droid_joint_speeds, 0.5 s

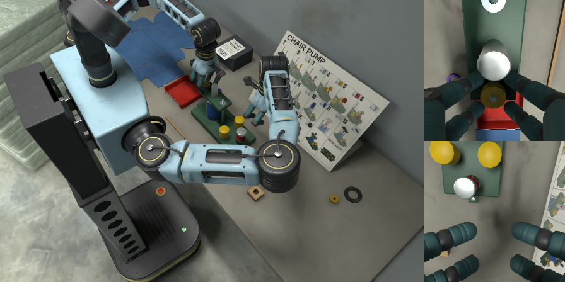R joints 104 49 -99 108 99 -88 49, 453 -181 160, 0 0 -100, 99 16 0, 29, tips 19 -22 109, 19 23 109, -19 23 109, -19 -22 109. L joints 102 29 -94 113 -80 87 -92, 385 46 158, 0 0 -100, -100 -8 0, 20, tips 18 18 131, 19 -18 131, -19 -18 131, -19 19 131. Torso joints 672. Base. Camera -39 -632 999, 31 46 -83, 84 -55 0

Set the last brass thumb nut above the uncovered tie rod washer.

[0.00, 0.00, 0.00, 0.00, 0.00, 0.00, 0.00, 0.00, 0.000, -0.076, 0.039, 0.000, 0.081, 0.037, 0.000, 0.082, 0.037, 0.000, -0.083, 0.037, 0.00, 0.00, 0.00, 0.00, 0.00, 0.00, 0.00, 0.82, 0.000, 0.000, 0.000, 0.000, 0.000, 0.000, 0.000, 0.000, 0.000, 0.000, 0.000, 0.000, 0.000, 0.000, 0.000, 0.000]
